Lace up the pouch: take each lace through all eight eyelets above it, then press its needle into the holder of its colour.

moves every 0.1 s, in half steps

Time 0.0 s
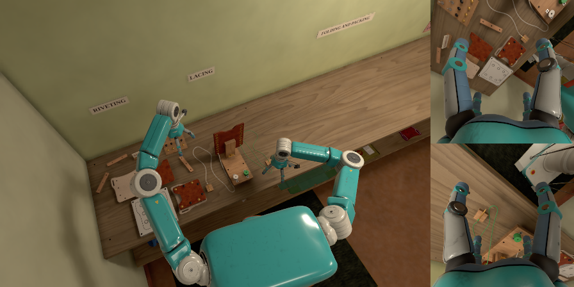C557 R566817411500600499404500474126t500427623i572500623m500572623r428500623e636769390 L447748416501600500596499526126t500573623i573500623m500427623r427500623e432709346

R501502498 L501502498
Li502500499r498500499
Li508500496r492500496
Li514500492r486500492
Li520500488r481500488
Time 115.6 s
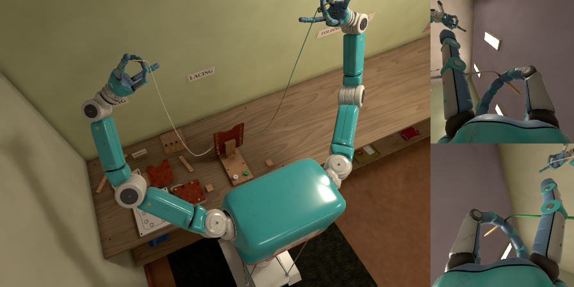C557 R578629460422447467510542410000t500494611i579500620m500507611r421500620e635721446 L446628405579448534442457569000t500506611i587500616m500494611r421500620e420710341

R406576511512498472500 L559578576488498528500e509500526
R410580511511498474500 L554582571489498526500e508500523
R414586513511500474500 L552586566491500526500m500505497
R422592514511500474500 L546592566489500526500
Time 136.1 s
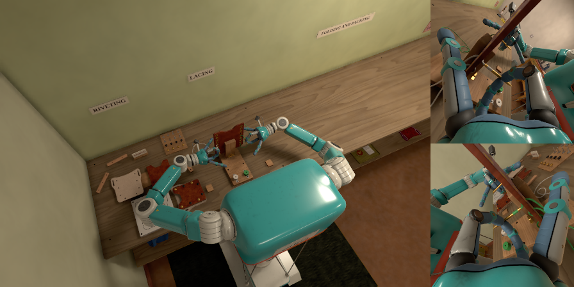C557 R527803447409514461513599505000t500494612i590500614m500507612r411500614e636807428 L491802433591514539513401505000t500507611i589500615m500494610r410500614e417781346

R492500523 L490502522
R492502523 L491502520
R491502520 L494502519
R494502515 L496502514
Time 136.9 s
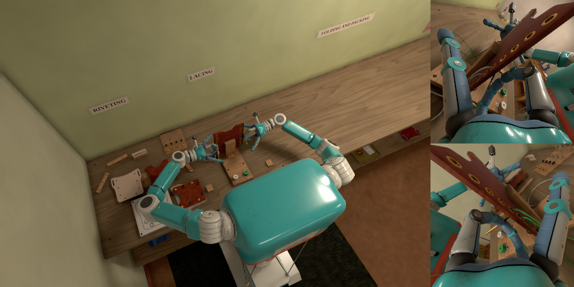C557 R525803453409514461513599504000t500494612i590500614m500507612r411500614e632806431 L489802438591514539513401505000t500507610i589500615m500494610r410500614e418781350

hold
hold
hold
hold
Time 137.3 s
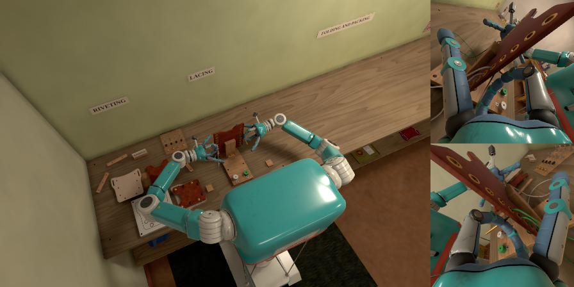C557 R525803453409514461513599504000t500494612i590500614m500507612r411500614e632806431 L489802438591514539513401505000t500507610i589500615m500494610r410500614e418781350

hold
hold
hold
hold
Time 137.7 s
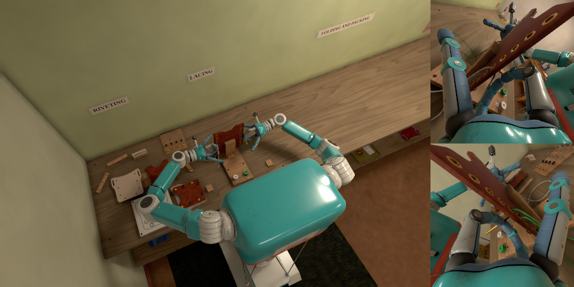C557 R525803453409514461513599504000t500494612i590500614m500507612r411500614e632806431 L489802438591514539513401505000t500507610i589500615m500494610r410500614e418781350

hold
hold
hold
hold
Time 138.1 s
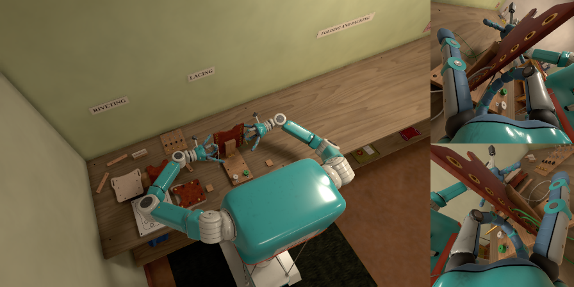C557 R525803453409514461513599504000t500494612i590500614m500507612r411500614e632806431 L489802438591514539513401505000t500507610i589500615m500494610r410500614e418781350

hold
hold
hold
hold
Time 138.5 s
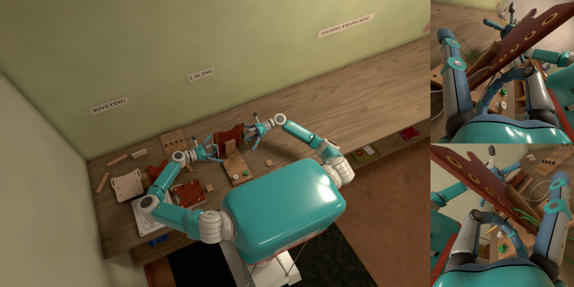C557 R525803453409514461513599504000t500494612i590500614m500507612r411500614e632806431 L489802438591514539513401505000t500507610i589500615m500494610r410500614e418781350

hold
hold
L489500491e491486492
L475498483494498498500t500502500m500497500r498500498e485482480
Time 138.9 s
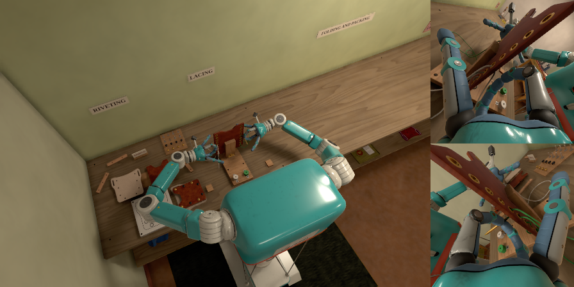C557 R525803453409514461513599504000t500494612i590500614m500507612r411500614e632806431 L487801437591514539513401506000t500507610i589500615m500494610r410500614e418780349

L468500473475488492500t500507501m500493501r495500496
L468502469457478484500t500509501i508500493m500491501r494500495
L476504470442472477500m500492501
L484506476431468472500
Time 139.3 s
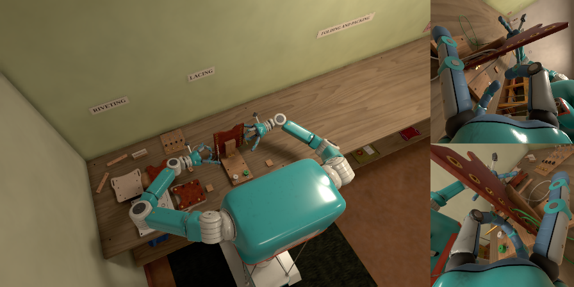C557 R525803452409514461513599504000t500494612i590500614m500507612r411500614e632806431 L482802432586516548499406535015t500515611i592500612m500487611r405500609e413775340

L490508483428464469500i506500495
L494510484430464465500i503500497
L498512484433460462500i503500497
L502510486434458461500
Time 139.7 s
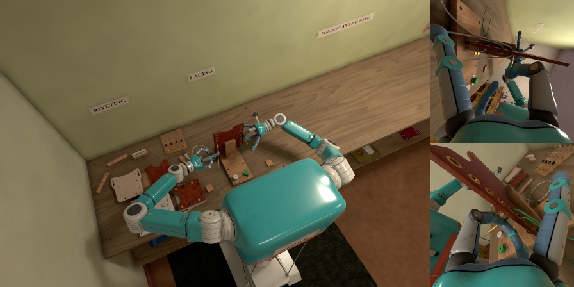C557 R525803453409514461513599504000t500494612i590500614m500507612r411500614e632806431 L480803429576523560462441571018t500516611i594500610m500484611r404500609e410767335

L506512487435456459500i503500497
L507514488438454456500
L509516489442454453500
L509516489444452452500
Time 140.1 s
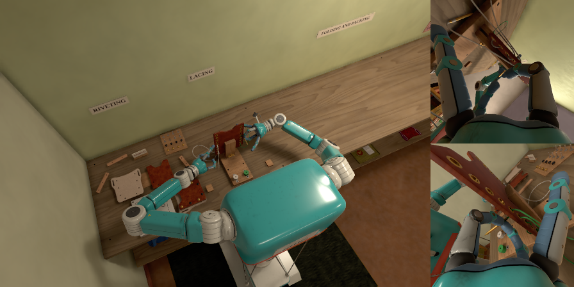C557 R525803452409514461513599504000t500494612i590500614m500507612r411500614e632806431 L481807426561531573423502564018t500516611i594500610m500484611r404500609e409766332

L514518488446450448500
L518522493451448448500
L522528505464454456500e532604486
L523532518479460469500
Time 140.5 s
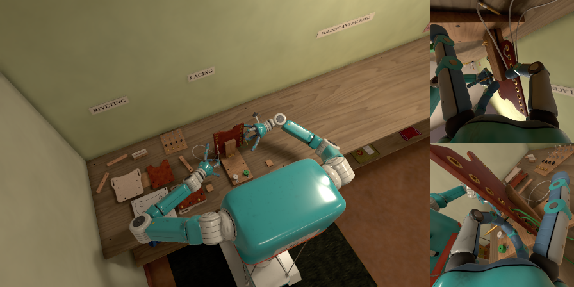C557 R525803453409514461513599504000t500494612i590500614m500507612r411500614e632806431 L485812427545537581416547526018t500516611i594500610m500484611r404500609e413782329

L520528528488472482500
L521520533496486489500
L517516531498494495500
L514514523
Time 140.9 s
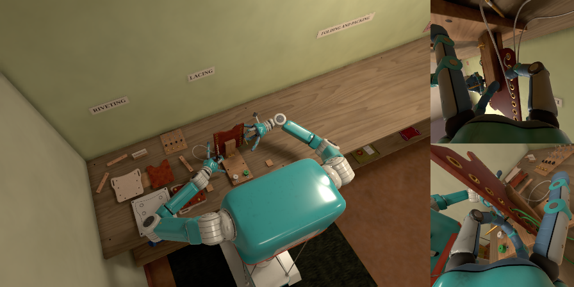C557 R525803453409514461513599504000t500494612i590500614m500507612r411500614e632806431 L488816433540537584418555515018t500516611i594500610m500484611r404500609e421796333

L508508512
hold
hold
L500506504t500499500i502500498m500501500
L502508512t500497498i501500499m500504498r502500502
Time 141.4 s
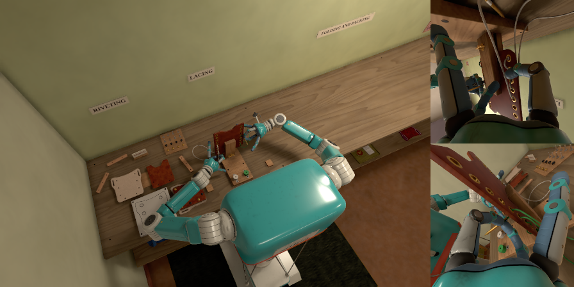C557 R525803452409514461513599504000t500494612i590500614m500507612r411500614e632806431 L489817435539537584417554514018t500516611i594500610m500484611r404500609e422797335

L503510512502498501500t500499500i502500498m500501500r499500500
L504508511i503500497
L501506507
L502504505
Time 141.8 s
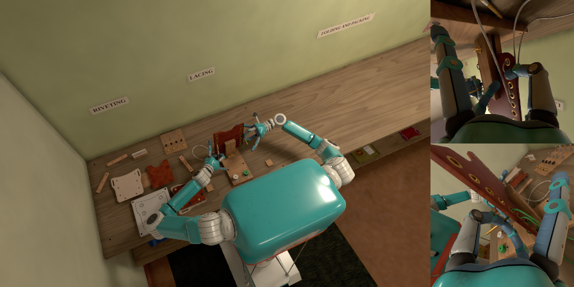C557 R525803453409514461513599504000t500494612i590500614m500507612r411500614e632806431 L489818437538537585417554514015t500514611i593500611m500486611r405500609e423798336

hold
hold
Lt500496500i503500497m500504500r499500499
Lt500495500m500505500
Lt500495500
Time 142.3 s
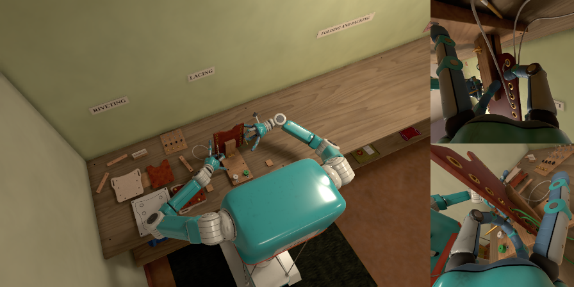C557 R525803453409514461513599504000t500494612i590500614m500507612r411500614e632806431 L490819438538537585417554514012t500513611i593500611m500487611r405500610e424799337

Lt500495500m500505500
Lt500495500i503500497m500505500
Lt500495500m500505500
Lt500495500m500505500
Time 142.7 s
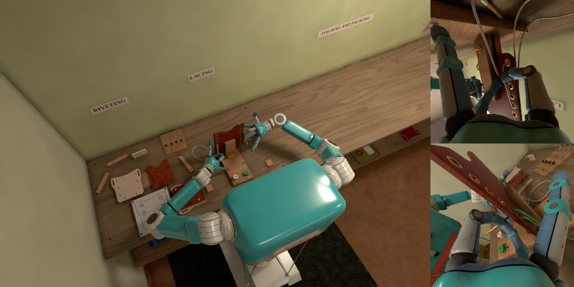C557 R525803453409514461513599504000t500494612i590500614m500507612r411500614e632806431 L490818438538537585417554514000t500506612i593500611m500493612r405500610e424799337

Lt500494500m500506501
Lt500494499m500507501
Lt500496497m500505497
Lt500492494i502500499m500510493r501500500
L499502497t500491492i499500501m500512490r503500503
L497498488t500489491i496500503m500516488r505500504
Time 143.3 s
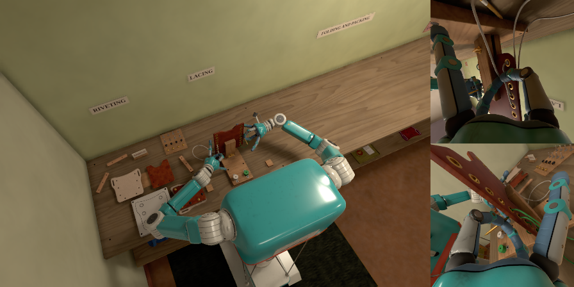C557 R525803453409514461513599504000t500494612i590500614m500507612r411500614e632806431 L490819438538537585417554514000t500504614i593500611m500494615r408500612e423799337

L494492478498504499500i494500504r505500504
L489486471498508499500t500489491i494500504r505500504
L482482471496512500500i494500504r505500503
L477478477491518500500i494500504
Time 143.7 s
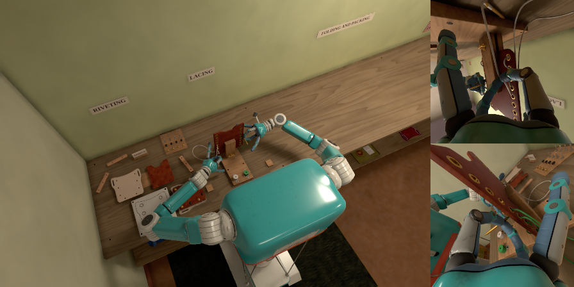C557 R525803452409514461513599504000t500494612i590500614m500507612r411500614e632806431 L487815432543538582418554518000t500504614i587500616m500494615r413500616e418791333

L472474484487522501500i494500503r502500501
L470472489480520500500i494500503r505500503
L471474492475516502500i495500503r506500503e476368531
L469472495472510505500i495500503e490378528
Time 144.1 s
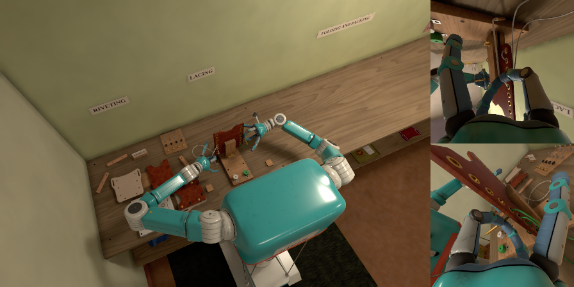C557 R525803453409514461513599504000t500494612i590500614m500507612r411500614e632806431 L481809429554549569420556522000t500504614i580500620m500494615r418500619e410764338

L468466497466504507500
L470464498466498509500i498500501r504500502
L477468499470494509500
L485478500477492508500
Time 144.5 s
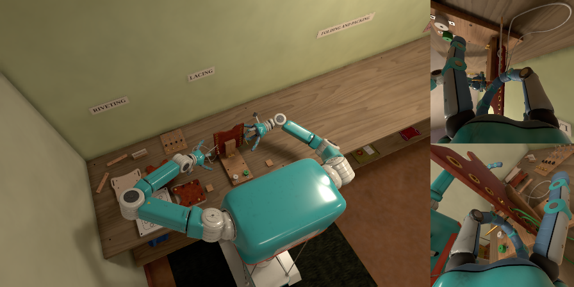C557 R525803453409514461513599504000t500494612i590500614m500507612r411500614e632806431 L475802429550567556417555508000t500504614i576500622m500494615r423500621e410745342

L494488499489494506500
L500498500
hold
hold
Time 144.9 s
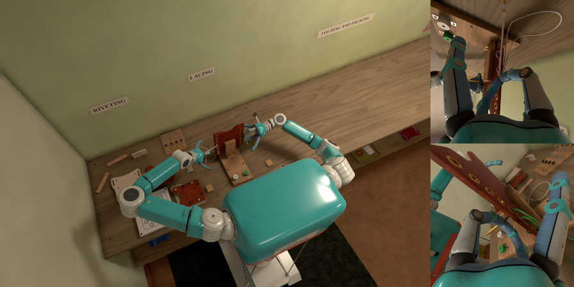C557 R525803453409514461513599504000t500494612i590500614m500507612r411500614e632806431 L474801429546571553416554503000t500504614i576500622m500494615r424500622e411743343

hold
hold
hold
hold
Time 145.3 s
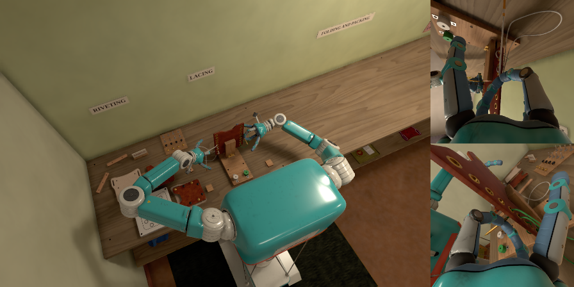C557 R525803453409514461513599504000t500494612i590500614m500507612r411500614e632806431 L474801429547571553416554503000t500504614i576500622m500494615r424500622e411743343

hold
hold
hold
hold
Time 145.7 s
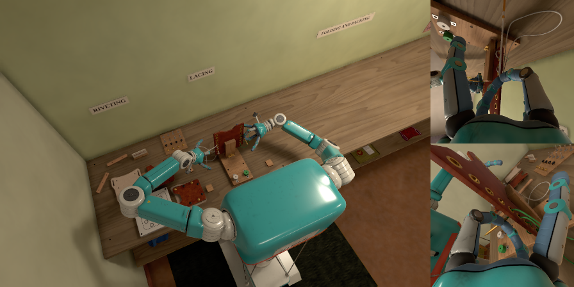C557 R525803453409514461513599504000t500494612i590500614m500507612r411500614e632806431 L474801429547571553416554503000t500504614i576500622m500494615r424500622e411743343

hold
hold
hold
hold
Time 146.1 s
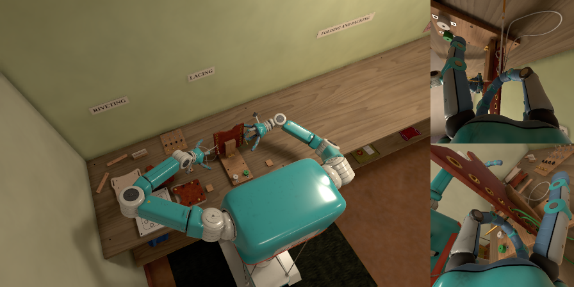C557 R525803453409514461513599504000t500494612i590500614m500507612r411500614e632806431 L474801429547571553416554503000t500504614i576500622m500494615r424500622e411743343

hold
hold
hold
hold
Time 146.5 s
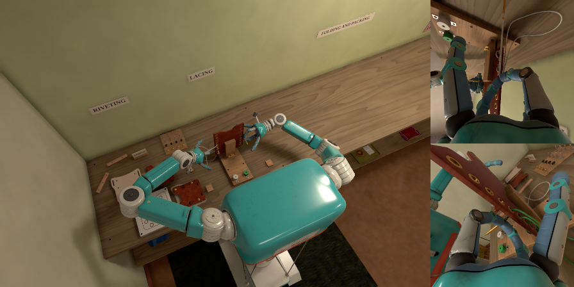C557 R525803453409514461513599504000t500494612i590500614m500507612r411500614e632806431 L474801429547571553416554503000t500504614i576500622m500494615r424500622e411743343

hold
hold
L506502487487494514500
L508502475474488530500
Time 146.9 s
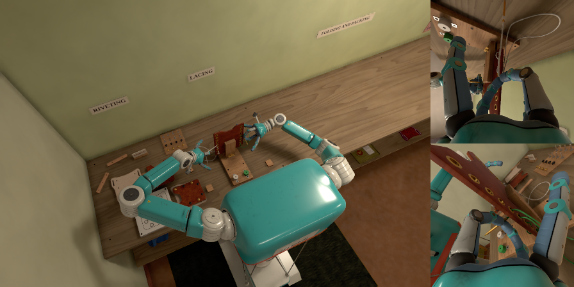C557 R525803452409514461513599504000t500494612i590500614m500507612r411500614e632806431 L474801428543574551414550499000t500504614i576500622m500494615r424500622e411741344

L510502472470488535500
L512508468469490530500m500516488
L513516464471490527500e524472545
L516522463474492524500e528476547
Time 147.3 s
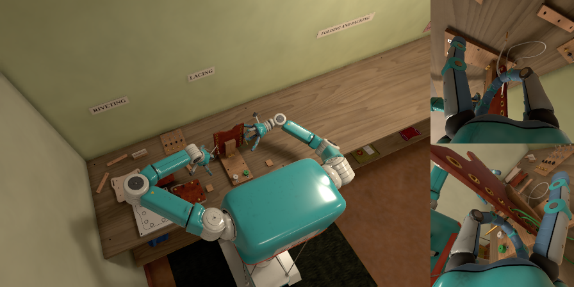C557 R525803453409514461513599504000t500494612i590500614m500507612r411500614e632806431 L476803422523590537406530484000t500504614i576500622m500494614r424500622e416735354

L516526463478496521500
L517530461479498519500
L516536459478500516500
L517540460479502513500
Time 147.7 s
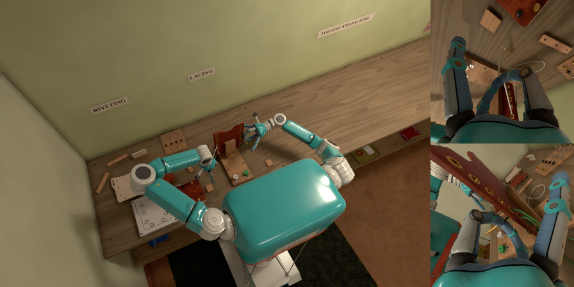C557 R525803452409514461513599504000t500494612i590500614m500507612r411500614e632806431 L479809413507597521403512478000t500504614i576500622m500494614r425500622e421734363

L517544460483504508500
L516546459487508505500
L512546462488508503500
L512546466489508504500
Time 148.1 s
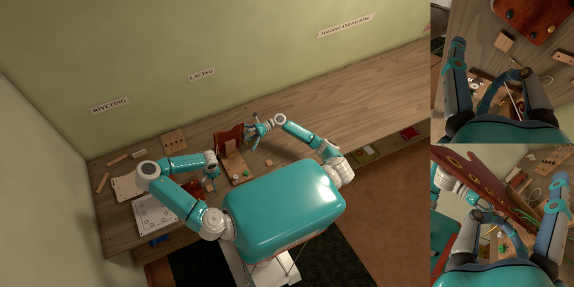C557 R525803453409514461513599504000t500494612i590500614m500507612r411500614e632806431 L483819404502600508402503481000t500504614i576500622m500494614r425500622e423739368

L514546467490506502500
L513546471493504501500
L510544472495504502500
L508542475
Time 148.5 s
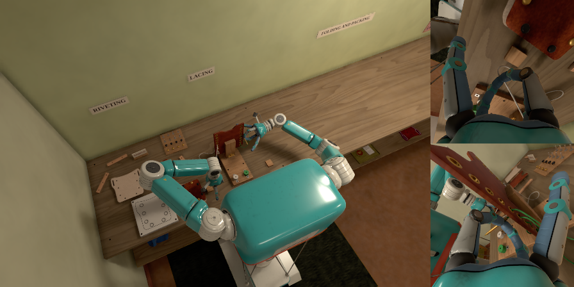C557 R525803453409514461513599504000t500494612i590500614m500507612r411500614e632806431 L486829397500600502401500485000t500504614i576500622m500494614r425500622e425745372

L509538480498502499500
L507530483
L504518491500500500500t500494493i505500497m500510491r495500497
Lt500503496i514500492m500500495r488500494
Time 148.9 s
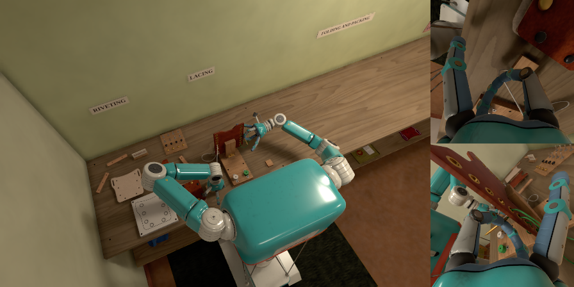C557 R525803453409514461513599504000t500494612i590500614m500507612r411500614e632806431 L487835394500600501401500486000t500504614i577500621m500494614r424500622e426750373

Lt500510497i514500491m500492496r481500487
Lt500510498i511500493m500491497
Lt500509500i505500496m500491500r491500493
Lt500503500i505500496m500496501r494500494
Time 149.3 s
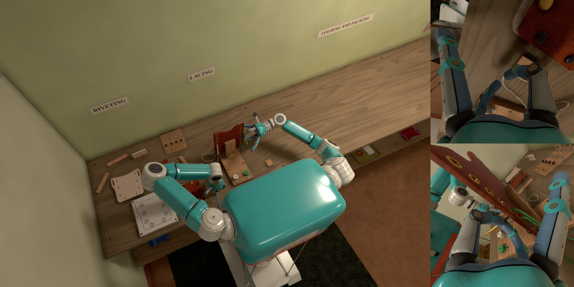C557 R525803453409514461513599504000t500494612i590500614m500507612r411500614e632806431 L487835394500600501401500486012t500513611i590500614m500488610r409500613e426750373

Li503500497r494500495
L500502500i503500497r497500497
L495498511500496500500i504500496r497500497e503486503
L490492528500492500500i504500497e504484502
